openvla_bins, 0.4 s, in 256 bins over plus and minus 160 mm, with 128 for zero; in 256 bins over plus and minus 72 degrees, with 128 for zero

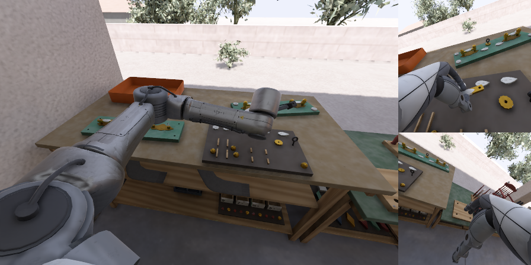R 613 126 206, 0 78 63, 49 -54 68, 104, tips 9 -10 133, 25 112 135, 7 113 135, -11 113 131. L 247 -10 670, 29 72 64, 16 62 -77, 2, tips 18 -38 123, 19 -64 124, 7 -48 68, -12 -47 60. Base. Head 29 39. Camera 483, 0 -78 -63

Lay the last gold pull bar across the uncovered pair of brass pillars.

128 128 128 128 128 128 255 128 128 128 128 128 128 128 128 128 128 128 128 84 106 122 129 164 156 1 128 128 128 128 128 128 128 128 128 128 128 128 128 128 128 128 128
